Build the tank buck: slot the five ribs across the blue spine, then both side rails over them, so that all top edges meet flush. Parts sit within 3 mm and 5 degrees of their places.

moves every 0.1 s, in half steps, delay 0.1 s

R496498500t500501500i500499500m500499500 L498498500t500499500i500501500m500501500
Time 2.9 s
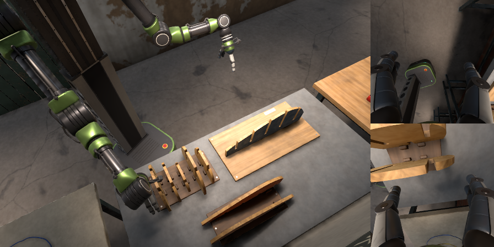C555 R438723312504600498539497408126t500425646i512574647m488574647e386643358 L541724508502600500540500409126t500575645i512426647m488426647e449663503

R498498500498500498500t500509500i500491500m500491500 L496488498t500491500i500509500m500509500
R498498500494502494500t500512500i500488500m500488500 L494474494t500488500i500512500m500512500
R498498502489504491500t500511500i500489500m500489500 L482462481500504496500t500489500i500511500m500511500
R494494502485506487500t500510499i500490499m500490499 L467458463497510492500t500489500i500511500m500511500
R492492505481506483500t500511500i500489500m500489500 L447464438497516488500t500489500i500511500m500511500
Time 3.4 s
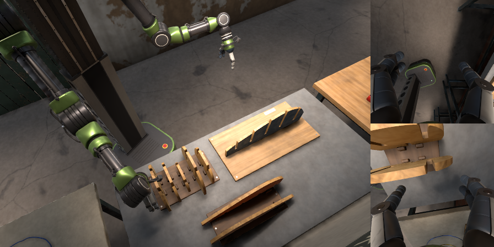C555 R438723312507600494537492408107t500437646i512561647m488561647e384646360 L539720506502600500539499408108t500563646i512438647m488438647e448663503

R492490505476508480500t500511500i500489500m500489500 L431472417495520486500t500489500i500511500m500511500
R492480503472510476500t500512500i500488500m500488500 L420480402497524484500t500489500i500511500m500511500
R490466501470510472500t500511500i500489500m500489500 L415484396495526482500t500489500i500511500m500511500
R480454496471512468500t500511500i500489500m500489500 L413486393495526482500t500489500i500511500m500511500
R467450489475516466500t500511500i500488500m500488500 L413486393495526482500t500489500i500512500m500512500
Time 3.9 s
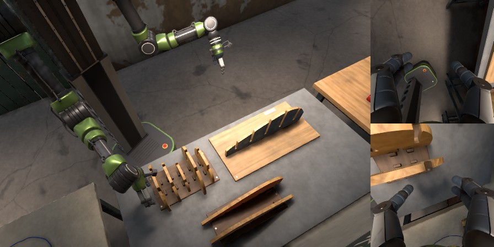C555 R437719312522594475528469409074t500454646i512545647m488545647e373658373 L525714488513599496524493403076t500547646i512454647m488454647e430669496

R452452478485524465500t500512500i500488500m500488500 L413484393495526482500t500489500i500512500m500512500
R437456467495530466500t500512500i500488500m500488500 L413484393495526482500t500488500i500512500m500512500
R429460460506534469500t500512500i500488500m500488500 L413484393493526483500t500488500i500512500m500512500
R424464456510536471500t500502500i500498500m500498500 L413486393493526483500t500494500i500504500m500504500
R426464456514536473500t500508498i500493499m500493499 L413486395493526483500t500492498i500506499m500506499
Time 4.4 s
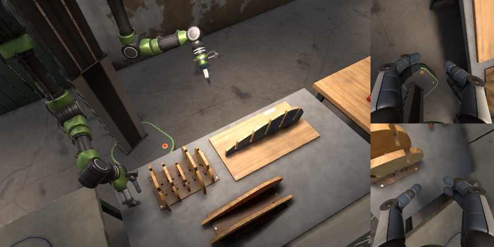C555 R426709305537585463501460408041t500470646i512528647m488528647e360665382 L507711464525596489504488401042t500530646i512471647m488471647e409671494

R426464458514536473500t500505500i500495500m500495500 L413486395493528483500t500495500i500505500m500505500
R429464460516536475500t500508498i500494499m500494499 L415486394493528483500t500492498i500506499m500506499
R429464460518536474500t500515496i500488497m500488497 L415486394493528483500t500485496i500512497m500512497
R429466462518536474500t500503499i500497499m500497499 L415486394495526482500t500497499i500503499m500503499
R429464460516536473500t500497502i500501501m500501501 L415486394494526480500t500504502i500499501m500499501
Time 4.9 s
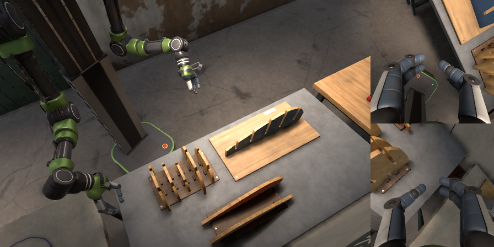C555 R410701295544581462467475409018t500483643i512518645m488518645e351666380 L488708439535591479480485403018t500516643i512481645m488481645e393669502

R431466461512536473500 L415486394492526481500t500508503
R431466461510538471500t500495502 L415486394493526483500
R433468463508536473500 L415486396493526483500
R437468465506534473500 L415486396493528483500
R445478470504530478500 L415486394493528483500
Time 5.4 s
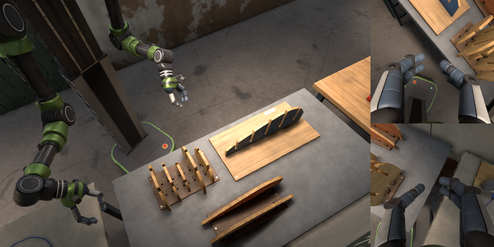C555 R395694286549575456441492420029t500476646i512522647m488522647e345667381 L470705416543585468461486409030t500524646i512477647m488477647e394667512

R452492476502526480500 L415486394493528483500
R465510483503520486500 L415486392495526482500
R479524492 L417486392495526482500
R490524497500506496500 L417484392495528482500
L417484394493528483500
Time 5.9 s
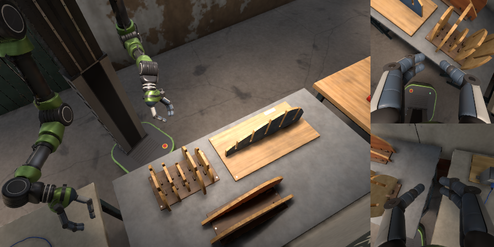C555 R389695282550571451430500428029t500476646i512522647m488522647e343667382 L454702395546578458444489418030t500524646i512477647m488477647e403669512

R498506502 L415486394493528483500
L415486394493528483500
L415486394495528482500
L417484396495526482500
L424490404495524484500
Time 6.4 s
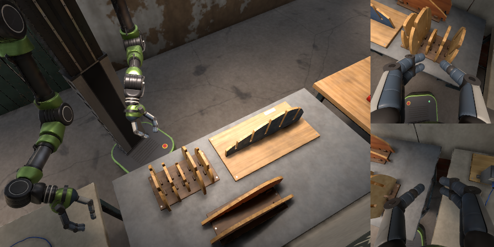C555 R388697282550571450430500429029t500476646i512522647m488522647e343667383 L436699371547570446428495431030t500524646i512477647m488477647e410671501

L433498411495522486500
L452512430497518490500
R500496504 L474526450498512494500
L492528473
L499520490
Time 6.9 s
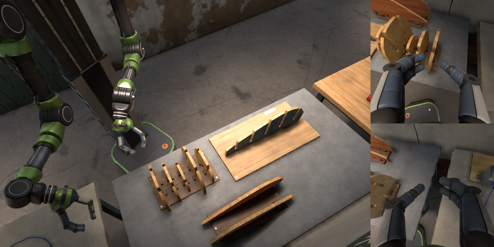C555 R388697282550571450430500429029t500476646i512522647m488522647e343667383 L425701354545565438419500441030t500524646i512477647m488477647e412671486

hold
hold
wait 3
R500496504 L500498504
L500496506
hold
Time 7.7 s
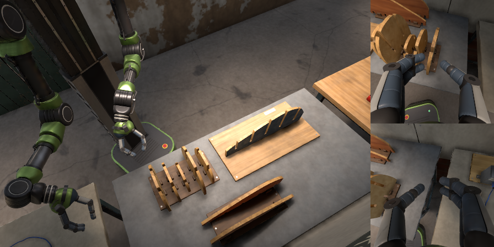C555 R388697282550571450430500429029t500476646i512522647m488522647e343667383 L425703353545564438419500442030t500524646i512477647m488477647e412670485

hold
hold
hold
B502503499
B507510496
B514519492
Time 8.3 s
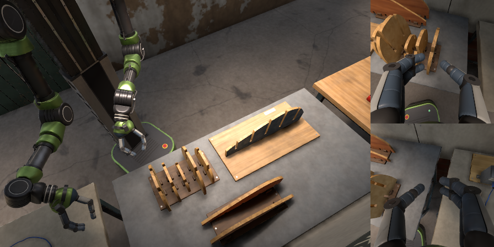C555 R388697282550571450430500429029t500476646i512522647m488522647e344667384 L426703354545564438419500442030t500524646i512477647m488477647e414670486

B522529489
B528538486
B534546482
B537551480
B540553479
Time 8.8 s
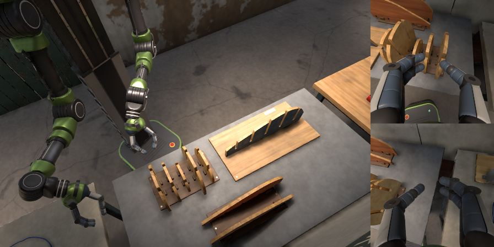C555 R400696286548571448427500432029t500476646i512522647m488522647e359668389 L440702356542564436416500445030t500524646i512477647m488477647e432670488

B541554479
B541554478
B538552479
B535547481
B530541484
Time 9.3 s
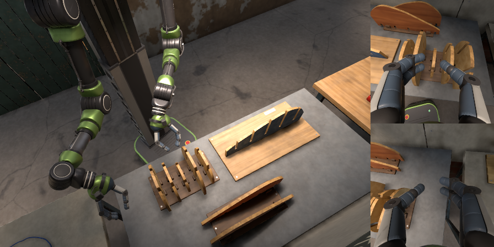C555 R420697291544571445422500438029t500476646i512522647m488522647e387667397 L465703357537564433412500452030t500524646i512477647m488477647e467670490

B524533487
B518524491
B511514495
hold
hold
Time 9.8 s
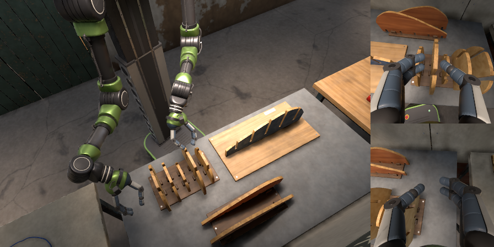C555 R433696294541571443419499441029t500476646i512522647m488522647e403667400 L481703358534564431410499456030t500524646i512477647m488477647e488670490

hold
hold
hold
hold
L500520496t500494500i500505500m500505500
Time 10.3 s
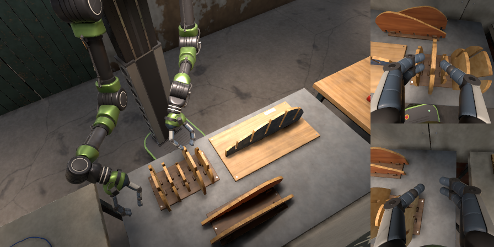C555 R431697293542571443419500441029t500476646i512522647m488522647e403667400 L479703358534564431410500456030t500524646i512477647m488477647e487670490

L493542489
L491564483500502500500t500494500i500506500m500506500
L497572482t500494500i500506500m500506500
L503566486t500494500i500506500m500506500
L507552491t500494500i500506500m500506500
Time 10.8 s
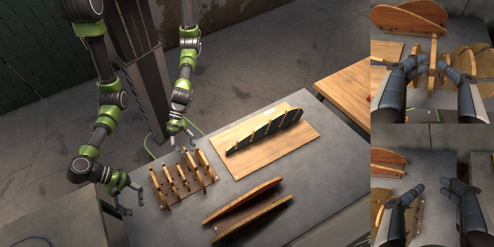C555 R431697293542571443419500441029t500476646i512522647m488522647e403667400 L479713355533565431410500456015t500516646i512484647m488484647e487670486

L506532498t500494500i500506500m500506500
Lt500499500i500503500m500503500
Lt500491496i500507497m500507497
Lt500482491i500513494m500513494
R498498502 Lt500476486i500518491m500518491
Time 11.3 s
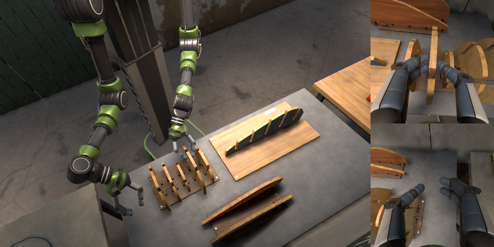C555 R431697293542571443419500441029t500476646i512522647m488522647e403667400 L479719353533564431410500456008t500513646i512488647m488488647e487670485

Lt500477487
L500490504i500518492m500518492
L500474504
L500450502t500478489
L500426502
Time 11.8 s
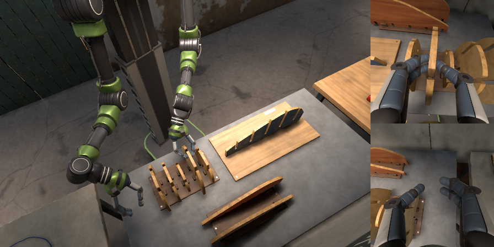C555 R431697293542571443419500441029t500476646i512522647m488522647e403667400 L479717354533565431410500456006t500511645i512488647m488488647e487670485

L504404504
L511384509
L523372514
L536366519
L552372528498498498500
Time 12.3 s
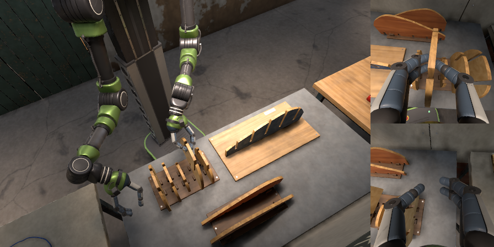C555 R431697293542571443419500441029t500476646i512522647m488522647e403667400 L481695355533565431410500457006t500511645i512488647m488488647e487670486

L567380535
L584394543
L598410548500498498500
L609428555i500519491
L617446559500498498500
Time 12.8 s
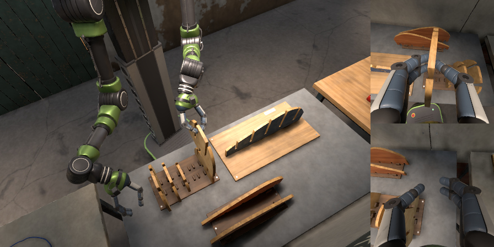C555 R431697293542571443419500441029t500476646i512522647m488522647e403667400 L495674361534564431410500456006t500511645i512488647m488488647e489670488

L623464562500498498500
L628478564
L630488564500498496500
L628492566
L628496566500496498500
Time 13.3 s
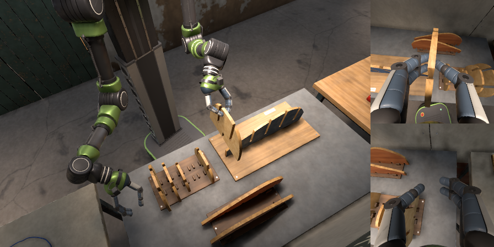C555 R431697293542571443419500441029t500476646i512522647m488522647e403667400 L524666375535564431410501455006t500511645i512488647m488488647e491671492

L628496566500496498500
L628496564
L628496564
L628496564500498498500
L628494564
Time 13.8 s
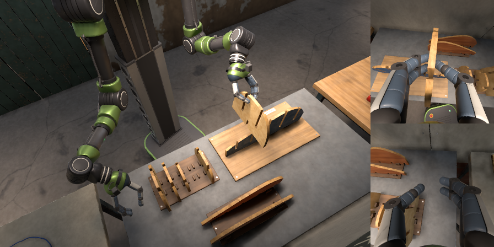C555 R431697293542571443419500441029t500476646i512522647m488522647e403667400 L551666388536564432411502454006t500511645i512488647m488488647e496670490

L628496566500496498500
L628496566
L626496564500496496500
L619496561
L607502554
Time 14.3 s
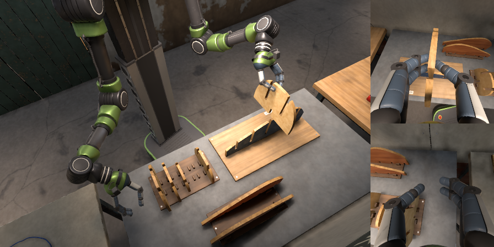C555 R431697293542571443419500441029t500476646i512522647m488522647e403667400 L576666400538563432412502453006t500511645i512488647m488488647e505669488

L588512545500498498500
L561524533
L536530521
L513528511
L502516506
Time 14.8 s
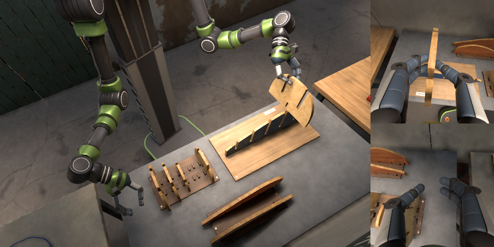C555 R432696293541571443419500441029t500476646i512522647m488522647e403667400 L594669408539563432412503452006t500511645i512488647m488488647e514667487

hold
Lt500479490i500520490m500519491
hold
hold
hold
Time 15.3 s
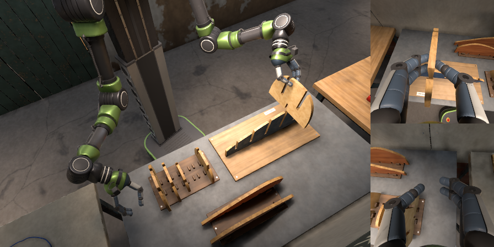C555 R431696293542571443419500441029t500476646i512522647m488522647e403667400 L594672409539563433412504452006t500511645i512488647m488488647e514667487

hold
L496496502
hold
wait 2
L496502500498500498500
L496508500496500496500
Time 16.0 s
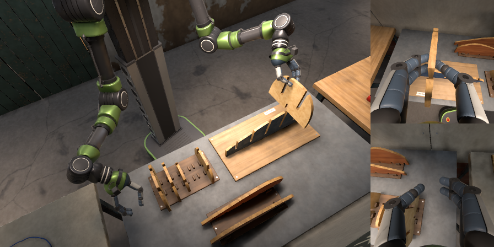C555 R431696293542571443419500441029t500476646i512522647m488522647e403667400 L594671409540562433412504452006t500511645i512488647m488488647e513667487

L496520500
L496528502
L498542502
L498552502
L498554502
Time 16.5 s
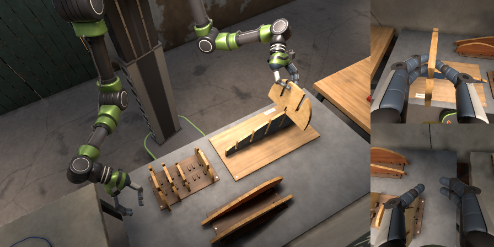C555 R431696293542571443419500441029t500476646i512522647m488522647e403667400 L594679408540561432412504452006t500511645i512488647m488488647e510668488

L498548502
L498542502
L498542504
L498550504
L498560504
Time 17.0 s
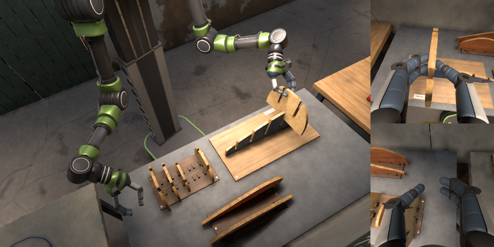C555 R431696293542571443419500441029t500476646i512522647m488522647e403667400 L594689408540561432412504452006t500511645i512488647m488489646e508668489

L498572502
L498580502
L498572502
L498558502
L498546502
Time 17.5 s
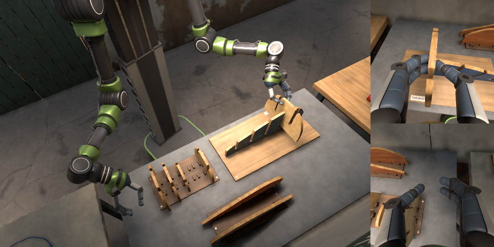C555 R431696293541571443419500441029t500476646i512522647m488522647e403667400 L594704408540561432412504452006t500511645i512488647m488489646e507669490

L498542502
L498542504
L498542504
L498538504
L498530502
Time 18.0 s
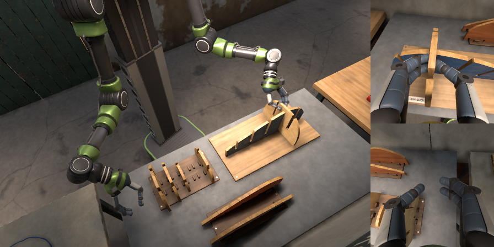C555 R431696293542571443419500441029t500476646i512522647m488522647e403667400 L594713408540561432412504452006t500511645i512488647m488489646e508668490

L498520502
L498512502
L498506502
hold
hold
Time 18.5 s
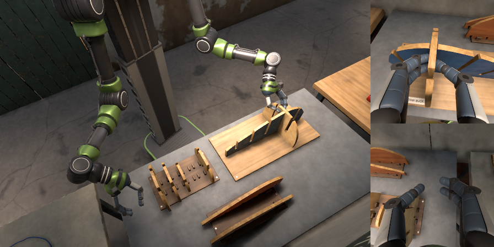C555 R431696293542571443419500441029t500476646i512522647m488522647e403667400 L594717408540561432412504452006t500511645i512488647m488489646e508668489

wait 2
L498502502t500489496i500511495m500510496
L498500502t500500501i500501500m500501500
L496486506t500502500i500498500m500499500
L495466508t500503500i500497500m500497500
L491440513t500503499i500497499m500497499
L483424515t500508499i500493499m500492499
L456424504t500509500i500491500m500491500
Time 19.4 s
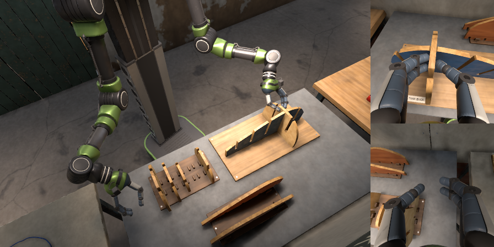C555 R432697293541571443419500441029t500476646i512522647m488522647e403667400 L593713409540561432412504452012t500515645i512485647m488486647e507669490

L427438486500502500500i500493500m500493500
L399462466502502502500
L384482453
L377494446
L373498444500502502500
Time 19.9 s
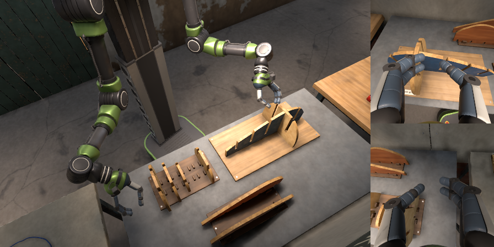C555 R431696293541571443419500441029t500476646i512522647m488522647e403667400 L578702406540562432412504452029t500523645i512477647m488477646e496670494

L373500444500502502500
L373500446
L373500446500502502500
L375500446502502502500
L375500444502502504500
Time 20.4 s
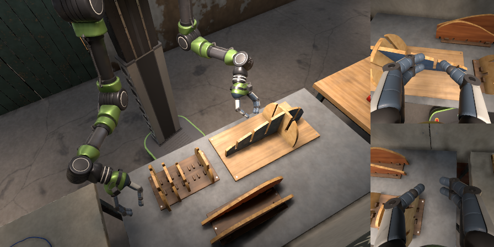C555 R431697293541571443419500441029t500476646i512522647m488522647e403667400 L551702393539563433412504453029t500523645i512477647m488477646e485671501

L375500444
L375500444500502504500
L373500446
L373500446500504502500
L373500446500504502500
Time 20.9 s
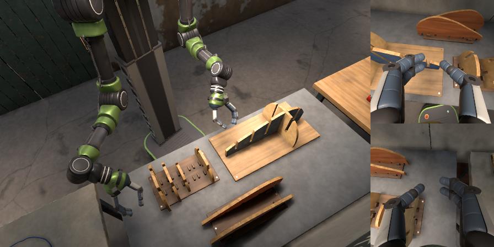C555 R431697293541571443419500441029t500476646i512522647m488522647e403667400 L524702381537565434412503453029t500524645i512477647m488477646e485671505

L375500444502504504500
L375500444
L375500444
L373498444500502502500
L373498444500502504500
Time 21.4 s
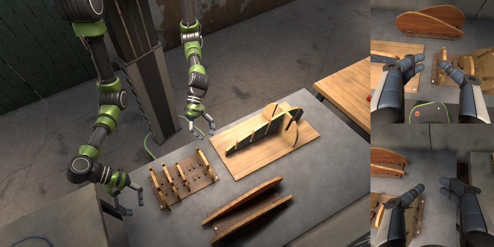C555 R431697293541571443419500441029t500476646i512522647m488522647e403667400 L495703367536567435411503455029t500524645i512477647m488477646e488671496

L373498446502502504500
L375500446502502504500
L375500446
L375500446502502504500
L375498446
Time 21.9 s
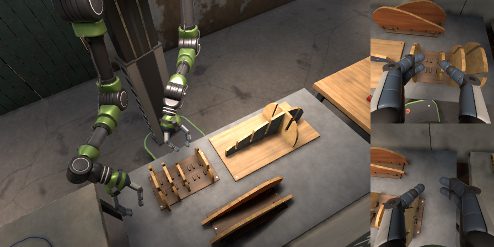C555 R431697293541571443419500441029t500476646i512522647m488522647e403667400 L468703354534568435411502455029t500524645i512477647m488477646e484669481

L375498446502502504500
L377500448
L390504451502502502500
L406512455502502502500
L437524465
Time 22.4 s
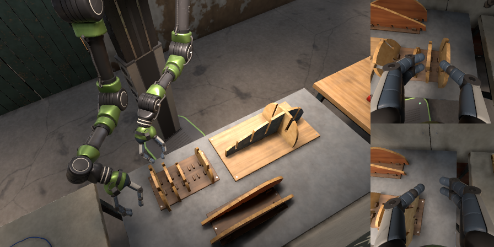C555 R431697293541571443419500441029t500476646i512522647m488522647e403667400 L443704342533570436410502456029t500524645i512477647m488477646e473663464

L466534475500502502500
L489528487
L498516496
hold
hold
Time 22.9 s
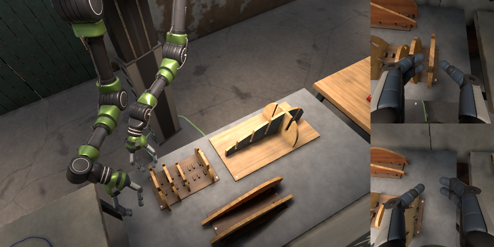C555 R431697293542571443419500441029t500476646i512522647m488522647e403667400 L436709337532570436410501456030t500524645i512477647m488477646e471661459

hold
L504516498t500496500i500504500m500504500
L507534493500500502500t500495500i500505500
L511550489m500504500
L511556487t500495500i500505500m500504500
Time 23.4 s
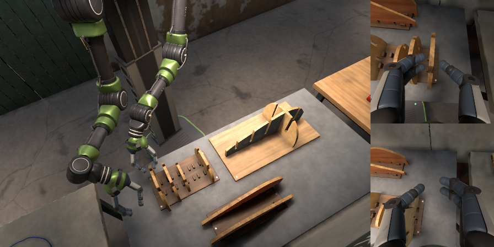C555 R431697293542571443419500441029t500476646i512522647m488522647e403667400 L437712337531571436410501456025t500521645i512480647m488479646e470660458

L509550487t500495500i500505500m500504500
L505540490t500495500i500505500m500504500
L504524496t500495500i500505500m500504500
Lt500495500i500505500m500504500
Lt500495500i500505500m500504500
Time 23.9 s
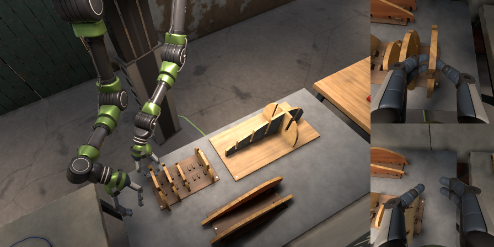C555 R431697293542571443419500441029t500476646i512522647m488522647e403667400 L438722334531571436410500456012t500514645i512486647m488485646e469657453

Lt500501500i500500499m500505500
Lt500495498i500504498m500503499
Lt500486493i500511495m500509496
Lt500478488i500517493m500514493
Lt500477487i500519492m500516492
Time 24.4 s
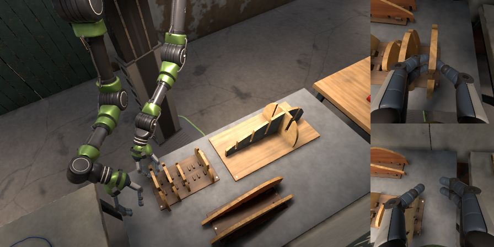C555 R431697293542571443419500441029t500476646i512522647m488522647e403667400 L439722334531571437410500456007t500511645i512488646m488488646e470657453

L500498506t500478489
Lt500479489m500516493
hold
hold
hold
L500482502
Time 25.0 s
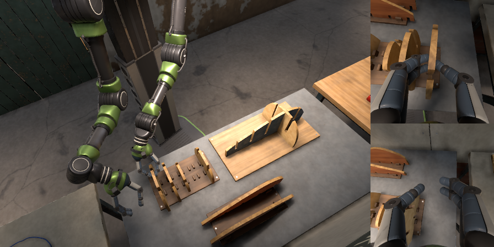C555 R431697293542571443419500441029t500476646i512522647m488522647e403667400 L439722334531571437410500456006t500511644i512488646m488488646e470658454

L500462502
L500434502
L502414504
L507392507
L513378511
